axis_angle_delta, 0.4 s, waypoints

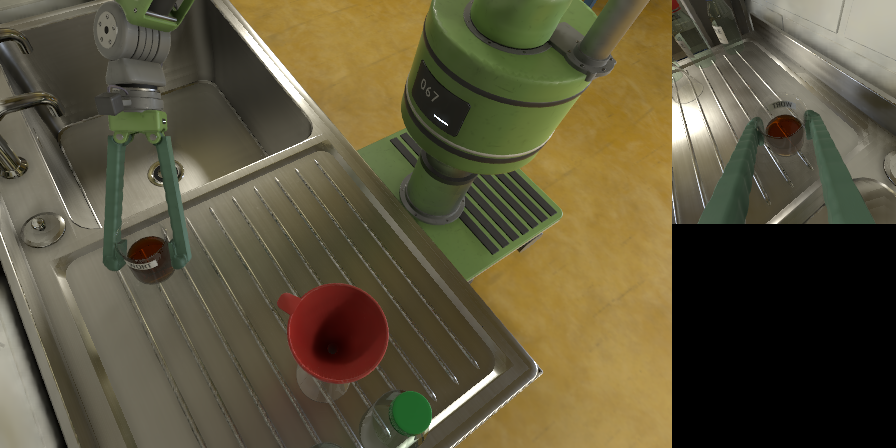R 809 27 952, 37 65 -67, 87 -49 0, 71. Camera 806 417 1602, -37 -38 -85, -82 56 11

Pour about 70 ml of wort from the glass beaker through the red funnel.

position: -2.6 2.9 6.0; rotation: -0.30 0.14 0.94 7.2; gripper: 5.8
